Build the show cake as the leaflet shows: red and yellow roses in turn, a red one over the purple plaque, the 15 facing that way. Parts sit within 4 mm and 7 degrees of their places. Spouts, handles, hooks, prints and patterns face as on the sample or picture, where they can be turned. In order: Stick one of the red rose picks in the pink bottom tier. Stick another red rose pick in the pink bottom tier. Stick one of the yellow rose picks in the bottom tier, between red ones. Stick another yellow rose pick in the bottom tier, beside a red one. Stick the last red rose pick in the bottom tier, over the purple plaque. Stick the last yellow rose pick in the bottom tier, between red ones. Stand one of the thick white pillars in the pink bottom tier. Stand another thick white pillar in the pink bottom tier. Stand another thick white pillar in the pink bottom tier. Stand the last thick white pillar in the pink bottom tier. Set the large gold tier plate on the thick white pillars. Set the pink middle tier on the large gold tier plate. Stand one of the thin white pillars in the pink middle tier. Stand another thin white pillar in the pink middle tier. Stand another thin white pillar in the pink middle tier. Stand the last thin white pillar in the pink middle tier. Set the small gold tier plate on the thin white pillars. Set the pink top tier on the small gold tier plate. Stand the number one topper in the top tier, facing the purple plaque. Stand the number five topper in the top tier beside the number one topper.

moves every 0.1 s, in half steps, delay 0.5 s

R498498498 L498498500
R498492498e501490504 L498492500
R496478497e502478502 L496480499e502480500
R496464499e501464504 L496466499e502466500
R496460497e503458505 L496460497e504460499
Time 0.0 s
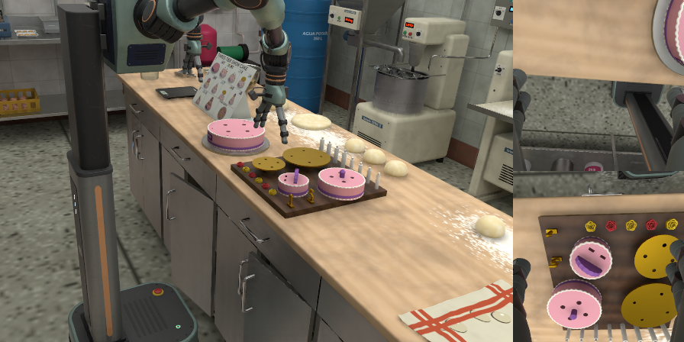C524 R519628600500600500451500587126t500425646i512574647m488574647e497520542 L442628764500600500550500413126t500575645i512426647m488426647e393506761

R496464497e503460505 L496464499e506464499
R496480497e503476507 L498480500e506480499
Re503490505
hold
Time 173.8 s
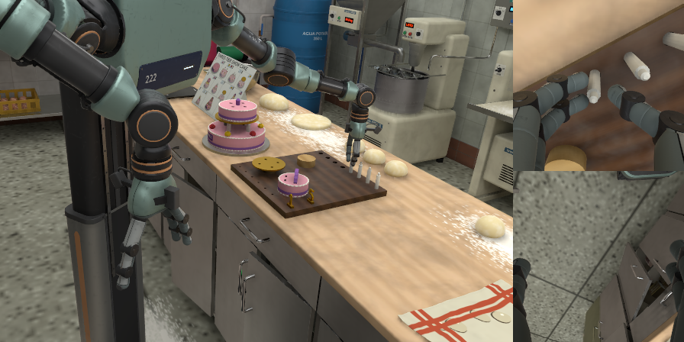C524 R466619418500600500547500588126t500425646i512574647m488574647e405511405 L596669649500600500496500400018t500518645i512483647m488483647e523585627

Lt500496500i500506499m500506499
Lt500495500i500506500m500506500
L496496499t500494500i500506500m500505500
L496486499t500499500i500506500m500499500
L496472499t500496498i500503498m500503498
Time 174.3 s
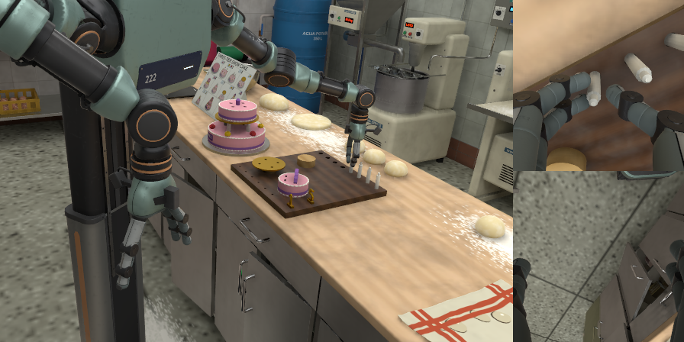C524 R466619418500600500547500588126t500425646i512574647m488574647e405511405 L596669649500600500497500400011t500514645i512487647m488487647e523585627

L498458500500496500500t500492495i500505496m500507496
L498446498500490500500m500507497
L501428492502484500500
L502414486502478500500t500493497i500506498
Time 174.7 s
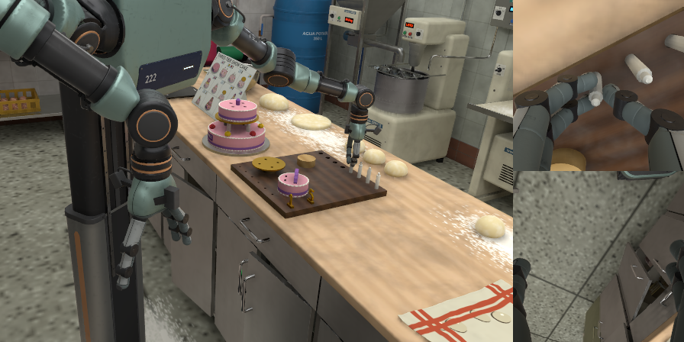C524 R466619418500600500547500588126t500425646i512574647m488574647e405511405 L596669649500600500497500400004t500511646i512491648m488491647e523585628

L507406483502474500500
L510404477502474500500t500492497i500507498m500506498
L515406472502474500500m500507498
L518410466502474502500t500491496i500508497m500507497
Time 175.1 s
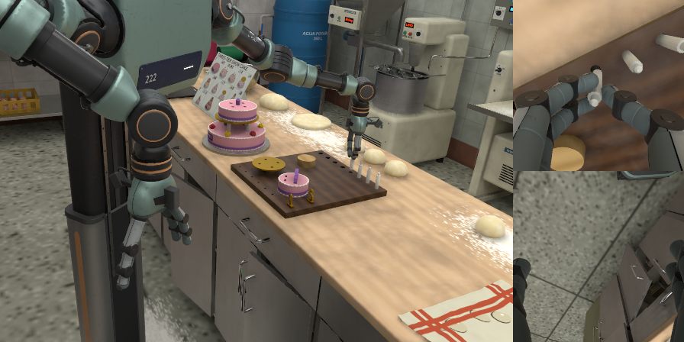C524 R466619418500600500547500588126t500425646i512574647m488574647e405511405 L596661649500600500501500400001t500510645i512492646m488492646e520583633

L520414461502474502500
L521426459502476500500t500490496m500507497
L520446461502480500500
L516468466500486500500m500507497
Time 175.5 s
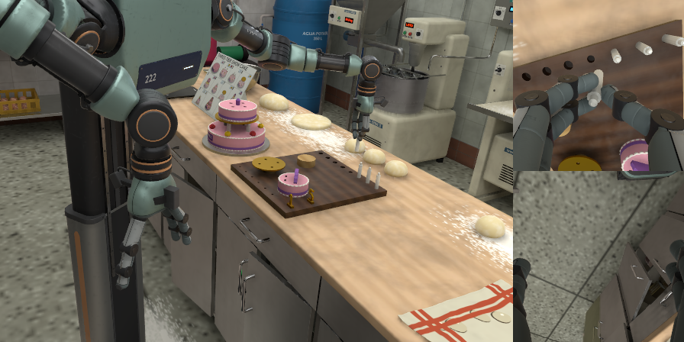C524 R466619418500600500547500588126t500425646i512574647m488574647e405511405 L598641645500600503519503402001t500510645i512492647m488492646e519575639

L507484479500492500500
hold
hold
hold
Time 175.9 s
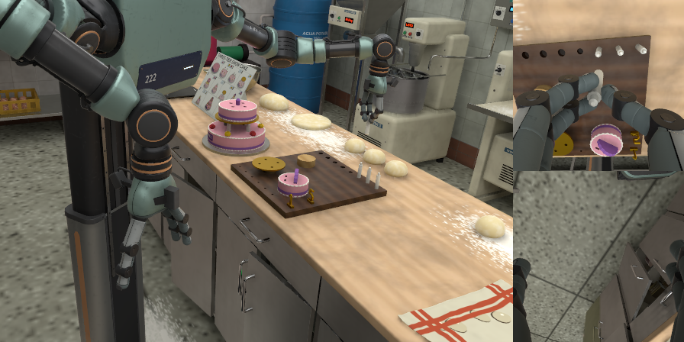C524 R466619418500600500547500588126t500425646i512574647m488574647e405511405 L603623637499600504537504407000t500510645i512492647m488492646e524573636

hold
hold
L498500500
L498500502
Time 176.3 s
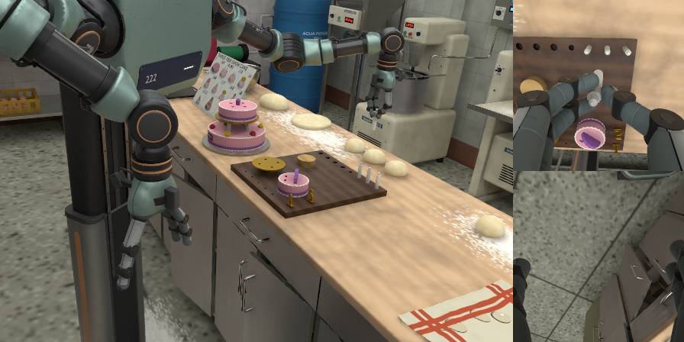C524 R466619418500600500547500588126t500425646i512574647m488574647e405511405 L606619632498600505544505410000t500509645i512492647m488492646e528574631

hold
hold
L496498499
hold
